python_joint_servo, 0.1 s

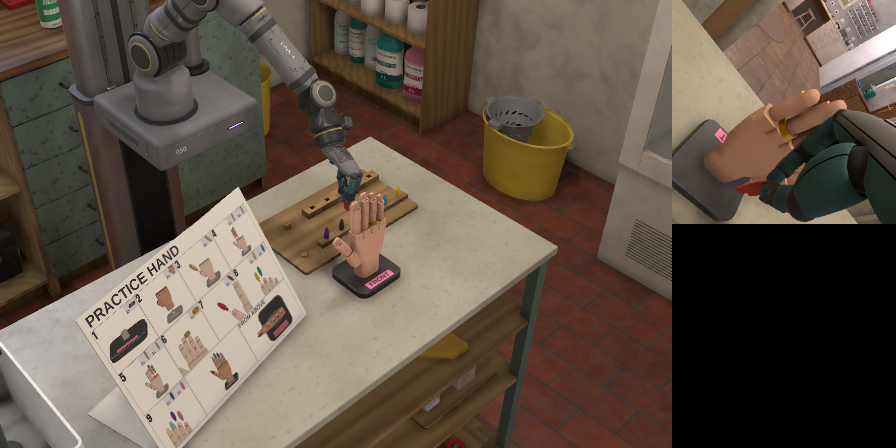R joints -12 35 6 101 -82 27 90, 584 93 154, 9 -19 -98, 99 -10 11, 0, tips 13 32 104, 14 45 105, 5 37 57. Torso joints 591. Base. Camera 1618 -879 1251, -57 52 -63, 67 74 0
arm.servo_j([-0.211, 0.616, 0.112, 1.755, -1.424, 0.464, 1.564])
arm.gripper.move(0.000)
arm.move_thumb(0.013, 0.032, 0.104)
arm.move_index(0.014, 0.045, 0.105)
arm.move_middle(0.005, 0.037, 0.057)
torso.move(0.591)
base.move(0.000, 0.000, 0.000)

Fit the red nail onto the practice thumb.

arm.servo_j([0.095, 0.594, 0.252, 1.684, -1.133, 0.291, 1.188])
arm.move_thumb(0.014, 0.037, 0.102)
arm.move_index(0.014, 0.041, 0.104)
